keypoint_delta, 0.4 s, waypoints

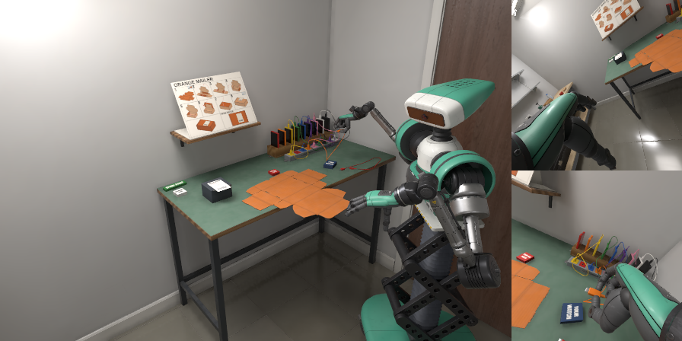R 451 697 1990, -32 95 -3, -55 -16 82, 1, tips 18 35 106, 19 59 107, 6 45 63, -10 43 56, -22 42 51. L 330 634 981, -23 96 14, 82 27 -51, 96, tips 15 12 123, 21 -106 124, 4 -106 125, -13 -107 122, -28 -104 102. Base. Camera 1763, -2 42 91, 100 4 0

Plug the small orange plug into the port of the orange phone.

R451466438569492618572487607t501504498i501495498m500500500r500500500l501499500 L500500500 B500500500
